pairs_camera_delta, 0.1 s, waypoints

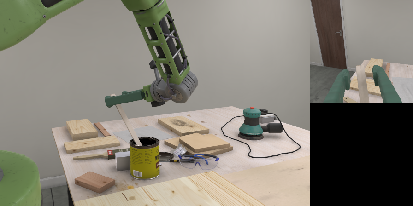R -133 -16 1107, -66 10 75, 71 -25 66, 58. Camera 1345, -1 -98 -21

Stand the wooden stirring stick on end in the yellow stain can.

position x=+5 y=-1 z=-6 rotation rx=+0.3 ry=+0.0 rz=+0.1 grip=+27
